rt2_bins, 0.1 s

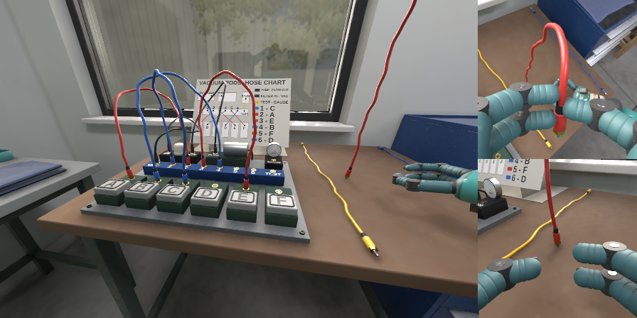R 529 -375 73, 89 38 -24, 40 -92 2, 25, tips 0 -22 130, 12 20 130, -12 21 130. L 493 -232 460, 32 -62 -71, -77 -61 19, 3, tips 0 13 130, 12 -6 132, -12 -8 130. Base. Head 0 23. Camera 201 0 251, 92 0 -39, 0 -100 0

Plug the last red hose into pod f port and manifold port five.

0 138 133 123 128 126 128 203 128 128 128 128 128 128 128 128 128 128 128 128 128 128 128 255 128 128 128 128 128 128 128 128 128 128 128 128 128 128
